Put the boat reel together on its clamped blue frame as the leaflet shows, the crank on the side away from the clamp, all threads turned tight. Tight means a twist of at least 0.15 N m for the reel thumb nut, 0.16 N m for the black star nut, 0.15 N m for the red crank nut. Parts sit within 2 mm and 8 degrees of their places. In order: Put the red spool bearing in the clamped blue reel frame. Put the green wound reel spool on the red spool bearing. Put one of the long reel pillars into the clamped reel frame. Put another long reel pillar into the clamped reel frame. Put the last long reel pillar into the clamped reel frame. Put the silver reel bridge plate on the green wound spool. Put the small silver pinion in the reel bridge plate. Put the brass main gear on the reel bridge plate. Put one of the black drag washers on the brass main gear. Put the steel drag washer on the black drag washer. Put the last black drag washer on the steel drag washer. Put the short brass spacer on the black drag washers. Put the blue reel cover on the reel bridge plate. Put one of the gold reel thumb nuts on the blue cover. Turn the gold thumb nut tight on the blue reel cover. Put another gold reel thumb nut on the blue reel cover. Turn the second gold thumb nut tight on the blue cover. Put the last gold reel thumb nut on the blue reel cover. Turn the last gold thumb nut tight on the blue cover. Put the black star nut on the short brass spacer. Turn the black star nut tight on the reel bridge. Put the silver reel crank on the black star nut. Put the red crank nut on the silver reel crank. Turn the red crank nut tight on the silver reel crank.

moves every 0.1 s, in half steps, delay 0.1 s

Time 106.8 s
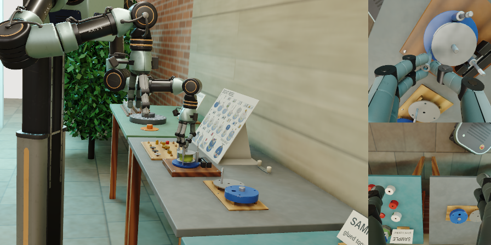C510 R473542537503600500470501595126t500425646i512574647m488574647e397506521 L507600685495600495567507574000t500508646i512491647m488491647e432539705

L498522501
hold
hold
hold
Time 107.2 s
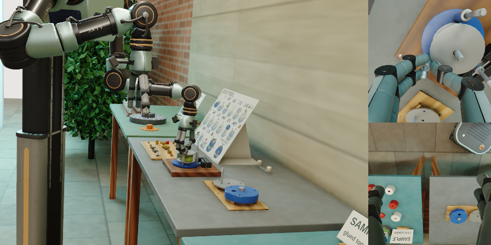C510 R473542537503600500470501595126t500425646i512574647m488574647e397506521 L507605685495600495567507574000t500508646i512491647m488491647e432539704

Lt500497499i500505498
Lt500499500i500502500m500501500
Lt500501500i500499500m500499500
Lt500502500i500498500m500498500
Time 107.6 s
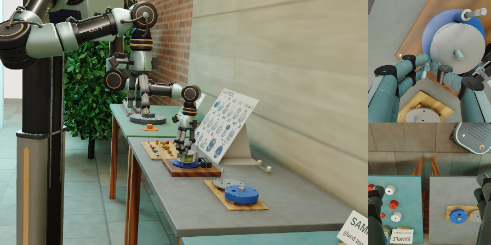C510 R473542537503600500470501595126t500425646i512574647m488574647e397506521 L507605685495600495567507574001t500508646i512490648m488490647e432539704

Lt500504500i500497500m500496500
Lt500505500i500496500m500495500
Lt500507500i500496499m500494500
Lt500507501i500496499
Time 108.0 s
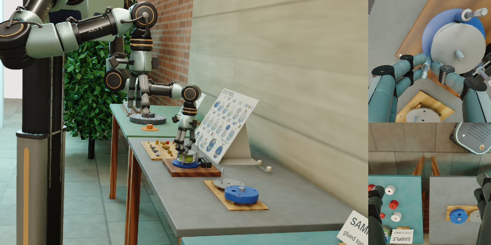C510 R473542537503600500470501595126t500425646i512574647m488574647e397506521 L507605685495600495567507574007t500511645i512487648m488487647e432539704

Lt500507501i500499500m500500499
Lt500506501m500502500
Li500501500m500502500
hold
hold
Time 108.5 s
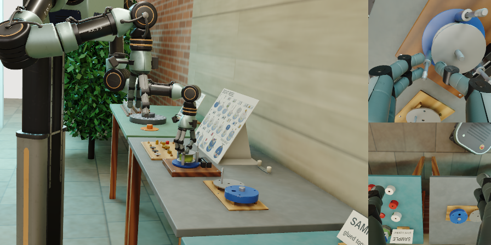C510 R473542537503600500470501595126t500425646i512574647m488574647e397506521 L507605684495600495567507574014t500516645i512485647m488486647e432539704

L498484504
L498464504t500508501i500495500m500495500
L500444503502500499500t500513500i500487500m500486500
L498434501502498499500t500519500i500479500m500478500
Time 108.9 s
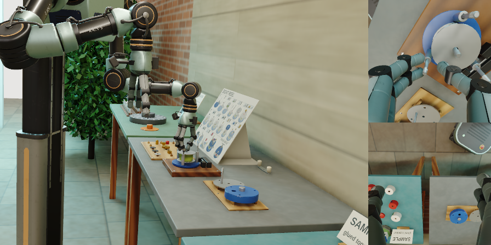C510 R473542537503600500470501595126t500425646i512574647m488574647e397506521 L506601685495600495567507574020t500521646i512484647m488484647e432539705

L497442500506496495500t500523500i500476500m500475500
L497462500508496491500t500525500i500472500m500472500
L497480500506496492500t500525500i500471500m500471500
L498492501503498497500t500528499i500470499m500473499
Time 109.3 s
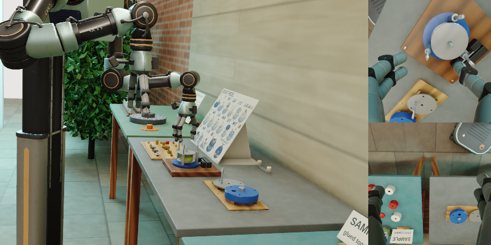C510 R473542537503600500470501595126t500425646i512574647m488574647e397506521 L506590685500600499565501576075t500548646i512456647m488455647e430540703

Li500481500m500483500
Lt500512499i500487499m500487499
L500500503t500504500
Lt500502500
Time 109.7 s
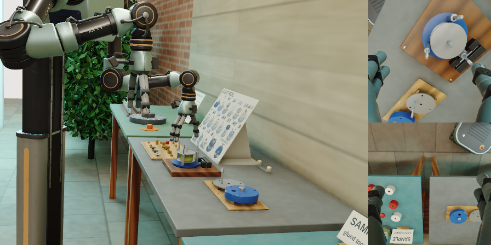C510 R473542537503600500470501595126t500425646i512574647m488574647e397506521 L507590685500600500565500576123t500571645i512430647m488431647e429540702

L498500504
hold
L498500504
hold
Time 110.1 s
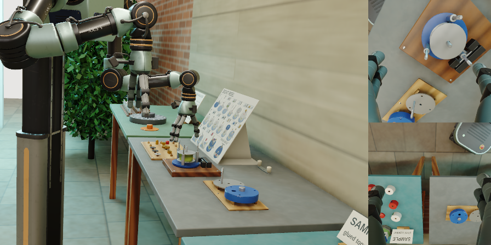C510 R473542537503600500470501595126t500425646i512574647m488574647e397506521 L507590685500600500565500576126t500572645i512429647m488429647e429540702

hold
hold
B503497495
B511487483
B521476468
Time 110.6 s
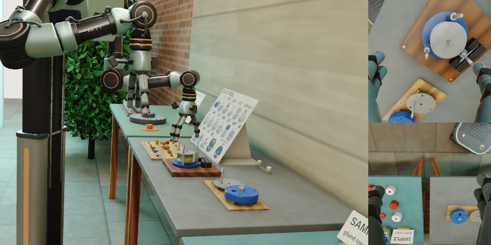C510 R472541536503600499470501596126t500425646i512574647m488574647e397506521 L507590684500600500565500576126t500572645i512429647m488429647e430540702

B527469460
B525472463
B517480475
hold
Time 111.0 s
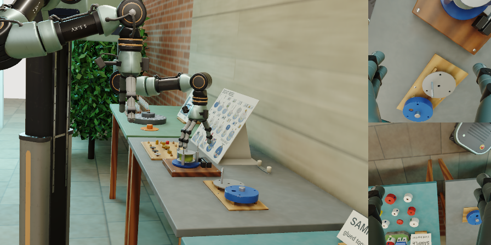C510 R468543513502600500480501598126t500425646i512574647m488574647e391506509 L518591657500600501573500568126t500572645i512429647m488429646e442540686

hold
hold
hold
hold
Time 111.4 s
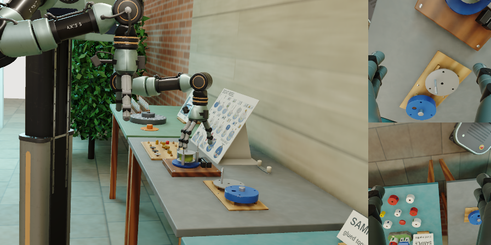C510 R466541516503600499481502598126t500425646i512574647m488574647e389506507 L517590659500600500573500568126t500572645i512429647m488429647e443540684

hold
hold
hold
hold
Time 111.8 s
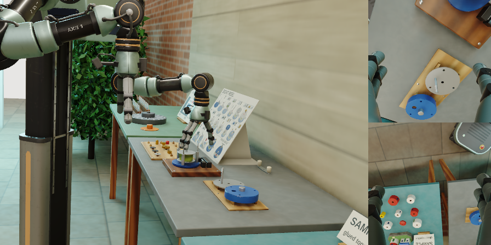C510 R467542512502600500481501598126t500425646i512574647m488574647e390506507 L518591656500600501573500568126t500572645i512429647m488429646e443540683

hold
L517506496500488500500
L545514479500472500500
L573524463500454500500
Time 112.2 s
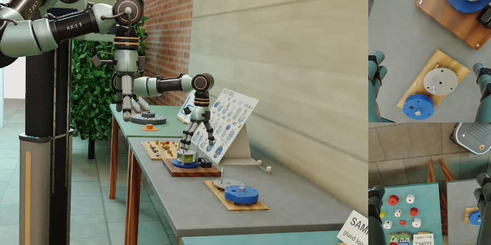C510 R466541514503600499481501598126t500425646i512574647m488574647e389506507 L520591656500600500569500572126t500572645i512429647m488429646e444540682

L591530456500440500500
L598532455499434498500
L592530461499438498500
L571524470499452498500
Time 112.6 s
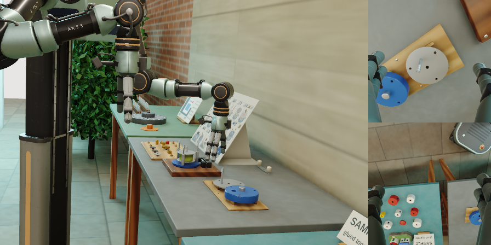C510 R467542513503600499481501598126t500425646i512574647m488574647e390506507 L539598647499600500534500594126t500572645i512429647m488429646e462537675

L547516479500466497500
L522506489500482497500
L507500496
hold
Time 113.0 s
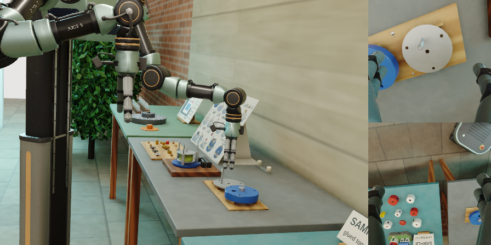C510 R467542514503600499481501598126t500425646i512574647m488574647e389506507 L548601643500600500513500599126t500572645i512429647m488429646e474532670

hold
L500500503500480500500
L501500502500458500500
R498498501 L502500499500444500500
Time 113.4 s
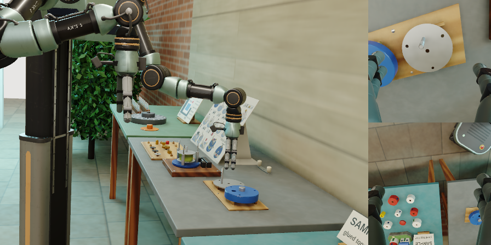C510 R467542514503600499481501598126t500425646i512574647m488574647e389506507 L548601643500600500504500600126t500572645i512429647m488429646e474532669

L500500497500436500500
L500500497500436500500
L502500499499434498500
L502508499499442498500
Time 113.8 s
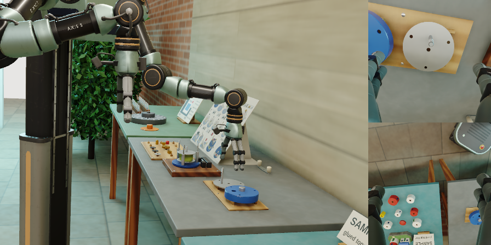C510 R467542513503600499481501598126t500425646i512574647m488574647e389506507 L549602642500600501461499592126t500572645i512429647m488429646e475531669

L502520499500448500500
L501538502500470500500
L500552503
L498564504
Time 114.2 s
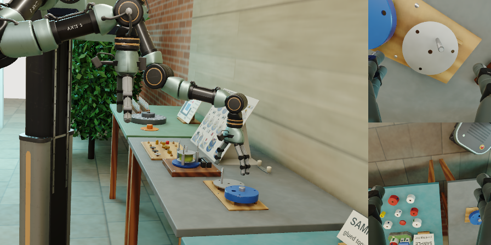C510 R467542513503600499481501598126t500425646i512574647m488574647e389506507 L549608641500600501435500576126t500572645i512429647m488429646e476531668

L498562501
L498552501
L497540503
L497522503
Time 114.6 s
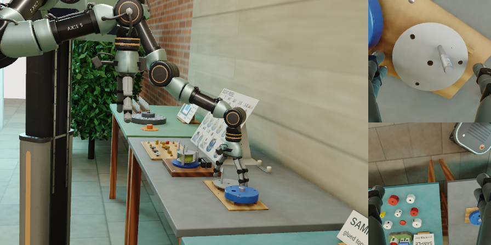C510 R467542514503600499481501598126t500425646i512574647m488574647e389506507 L549620641500600501435499576126t500572645i512429647m488429646e481528667

hold
L498500501
hold
hold
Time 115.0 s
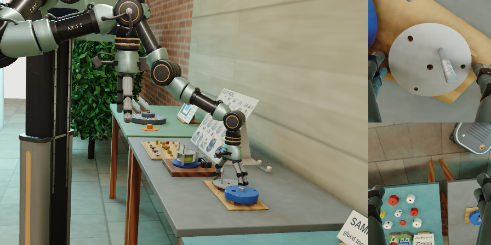C510 R467542514503600499481501598126t500425646i512574647m488574647e389506507 L549622641500600500436500576126t500572645i512429647m488429646e483527666

hold
hold
L498496501
hold
hold
L498498501
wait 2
Lt500491500i500508500m500509500
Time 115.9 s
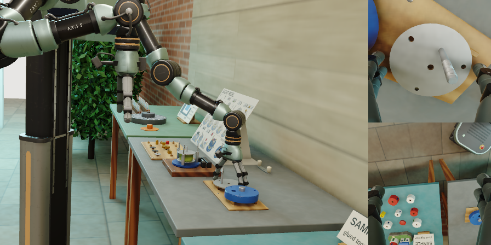C510 R467542514503600499481501598126t500425646i512574647m488574647e389506507 L549622641500600500436500576126t500572645i512429647m488429646e483526666

Lt500487500i500512500m500512500
Li500511500m500512500
Lt500499500i500510499
Lt500499502i500501501m500503501
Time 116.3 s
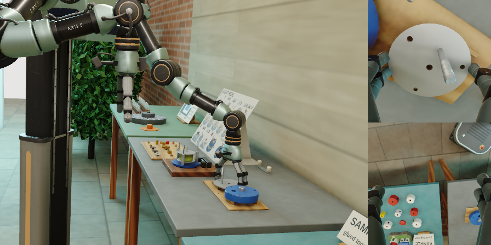C510 R467542514503600499481501598126t500425646i512574647m488574647e389506507 L549622641500600500436500576110t500565645i512438647m488438646e483526666

Lt500492503i500504502m500506502
Lt500484503i500505502m500507502
Lt500486503i500507502m500508502
Lt500485502i500511501m500512501
hold
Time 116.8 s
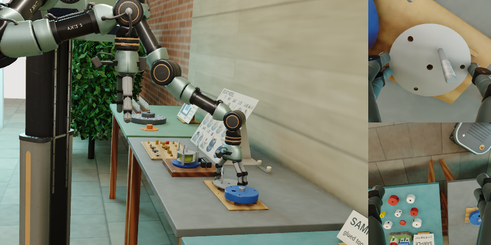C510 R467542514503600499481501598126t500425646i512574647m488574647e389506507 L549622641500600501436500576108t500564646i512439647m488439647e483526666

hold
L497484503
L495468507
L482458528
L465454549
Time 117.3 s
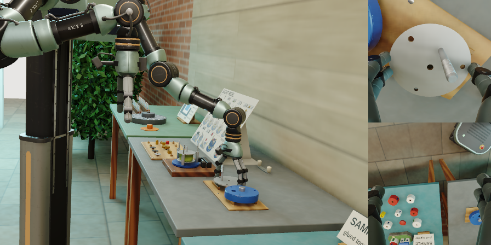C510 R467542513502600499481501598126t500425646i512574647m488574647e389506507 L549618641500600500436500576108t500564646i512439647m488439647e481528667

L449450570
L442444581
L438440588
L439438589
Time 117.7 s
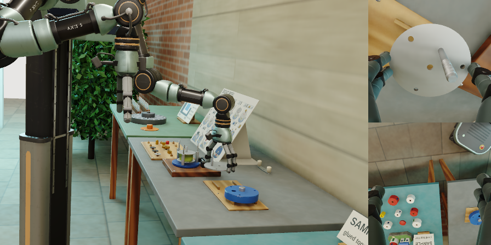C510 R467542514503600499481501598126t500425646i512574647m488574647e389506507 L538607656501600500436500576108t500564646i512439647m488439647e465536679

L439440589
L439440589
L436450592
L432464597
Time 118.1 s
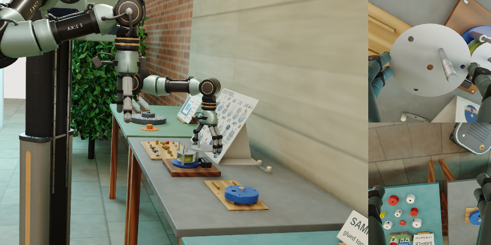C510 R467542514502600499481501598126t500425646i512574647m488574647e389506507 L525595674501600500436500577108t500564646i512439647m488439647e452537699

L429482600
L428494601
L439500586
L454502564498498501500
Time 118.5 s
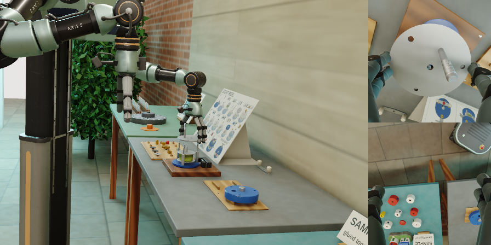C510 R467542514503600499481501598126t500425646i512574647m488574647e389506507 L511592694501600501436500577108t500564646i512439647m488439647e442525729

L472500539
L487498516
hold
hold
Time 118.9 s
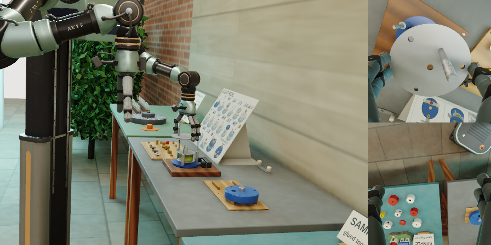C510 R467542514503600499481501598126t500425646i512574647m488574647e390506507 L506592701500600500435500576108t500564646i512439647m488439647e441514742

L500500497
L504506483501500502500
L510514468
L513518466500500503500
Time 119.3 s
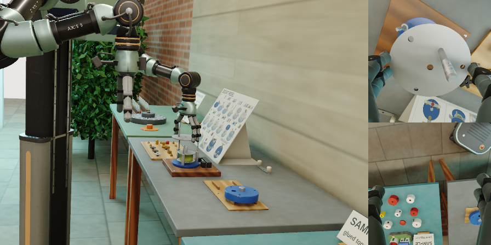C510 R467542514503600499481501598126t500425646i512574647m488574647e390506507 L507593699499600500435500576108t500564646i512439647m488439647e440516740

L508518475
L503522487501500502500
L499526498
L498530501
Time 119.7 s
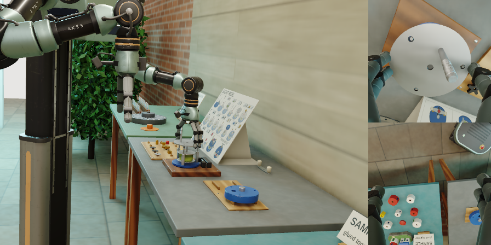C510 R467542513503600499481501598126t500425646i512574647m488574647e390506507 L509598694498600501435498576108t500564646i512439647m488439647e440525729

L498532501
L498530501
L498526501
L497516500
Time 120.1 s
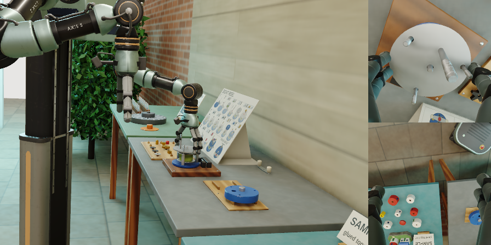C510 R467542514503600499481501598126t500425646i512574647m488574647e389506507 L509605695498600501435498576108t500564646i512439647m488439647e439528725

hold
L498500501
hold
hold
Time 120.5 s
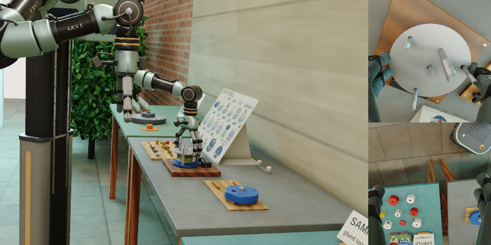C510 R467542514503600499481501598126t500425646i512574647m488574647e390506507 L509606695498600500435498576108t500565646i512439647m488439647e439528723

Lt500491501i500506501m500507501
Lt500499500i500501500m500501500
Lt500501500i500499500m500499500
Lt500502500i500497500m500497500
Lt500503500i500496500m500496500
Lt500505500i500494500m500493500
Li500495500
Lt500502500i500496500
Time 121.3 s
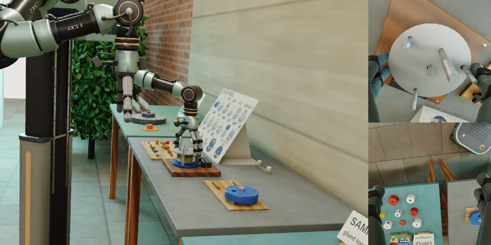C510 R467542514503600499481501598126t500425646i512574647m488574647e390506507 L509607695498600501435498576118t500569646i512434647m488434646e439529723

hold
hold
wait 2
L498476501
L498448501
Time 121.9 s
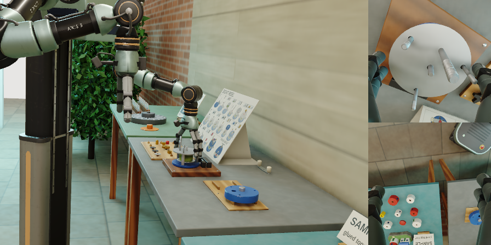C510 R467542514503600499481501598126t500425646i512574647m488574647e390506507 L509606695498600501435498576124t500571646i512430647m488430646e439529723

L498418501
L497404503
L497414503499500498500
L498442501497500497500
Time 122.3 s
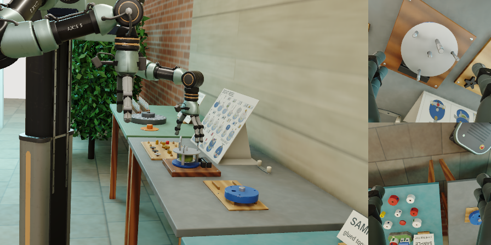C510 R467542514503600499481501598126t500425646i512574647m488574647e390506507 L509589695498600501435498576124t500571646i512430647m488430646e441522733

L498468501
hold
L498498501500500500500
hold
B500500501
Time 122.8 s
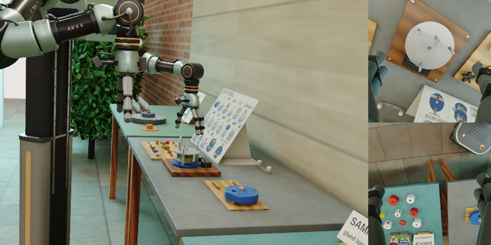C510 R467542514503600499481501598126t500425646i512574647m488574647e390506507 L509584695500600500435500576124t500571646i512430647m488430646e444516740

B499499511
B496497528
B494496546
B492495554
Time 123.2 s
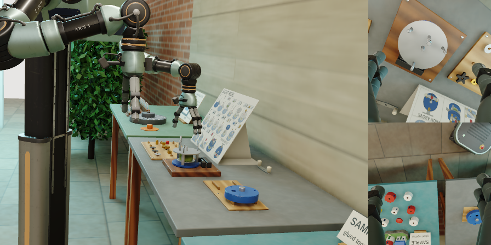C510 R472542516502600500476501597126t500425646i512574647m488574647e393506506 L505584700500600500431500573124t500571646i512430647m488430646e439516740

L496498501 B493496551
B494497538
B497499521
hold
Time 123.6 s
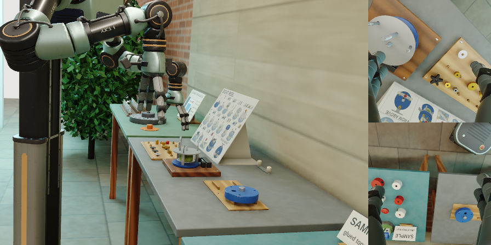C510 R483541526503600500464501593126t500425646i512574647m488574647e408506505 L491584711500600500422500563124t500571646i512430647m488430646e421516743

hold
hold
hold
hold
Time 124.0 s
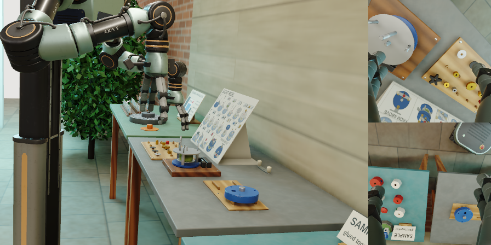C510 R484542526502600500463501593126t500425646i512574647m488574647e409506505 L492584711500600500422500563124t500571646i512430647m488430646e419516743

hold
hold
hold
hold
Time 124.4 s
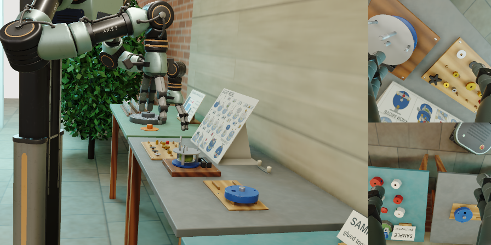C510 R483542526503600500463501593126t500425646i512574647m488574647e409506505 L492584711500600500422500563124t500571646i512430647m488430646e419516743

L500504510500496500500t500498501i500501501m500502501
L500508518500492500500t500494501i500504501m500505501
L500510526500490500500t500497500i500501500m500501500
L502512527500490500500t500496501i500503501m500503501
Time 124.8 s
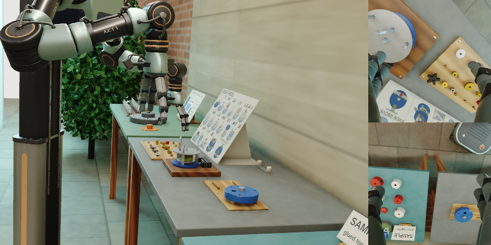C510 R483542526503600500463501593126t500425646i512574647m488574647e409506505 L492585714500600500420500560118t500568646i512432647m488433647e420515744

L500512528500490500500t500500499i500501499m500502500
L502512527500490500500t500498499i500503499m500504500
L502512527500488500500t500498499
L503512526499488498500t500497499i500504499m500503499
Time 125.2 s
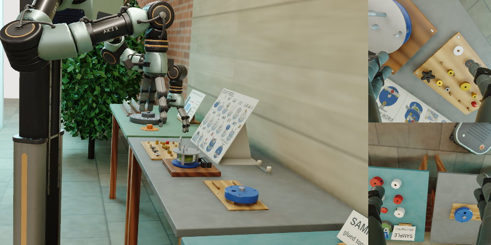C510 R483542526503600500463501593126t500425646i512574647m488574647e409506505 L493588719499600500416500554113t500566646i512435647m488436647e421512748

L502512527500490497500t500497500i500505500m500504500
L502512527502490499500t500493500i500505500m500504500
L502512527500490500500t500497500i500506500m500505500
L502512524500490500500t500494500i500505500
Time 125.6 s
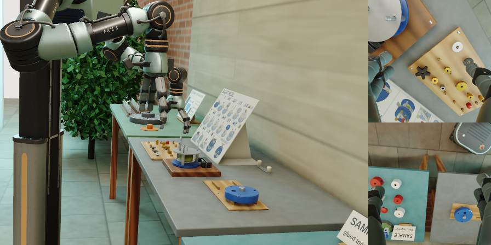C510 R483542526503600500463501593126t500425646i512574647m488574647e409506505 L494591725500600500412500547103t500560646i512440646m488440647e421509750

L502512527500488500500t500494500i500505500m500504500
L503512526500488500500i500506500m500505500
L502512527500490500500t500494500i500506500m500505500
L502512527500490500500i500506500m500505500
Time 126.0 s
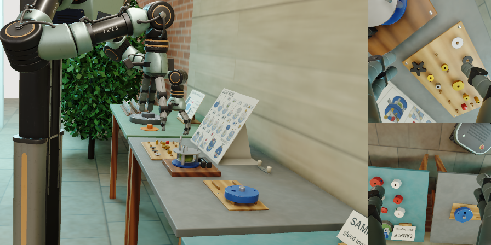C510 R483542526503600500463501593126t500425646i512574647m488574647e409506505 L494594730500600500408500540091t500554645i512447646m488446647e422508751

L502512527500490500500i500506500m500505500
L502512524500490500500t500496500i500506500m500505500
L503512526502490499500t500499500i500505500m500505500
L503512526502488499500t500494500i500505500m500505500
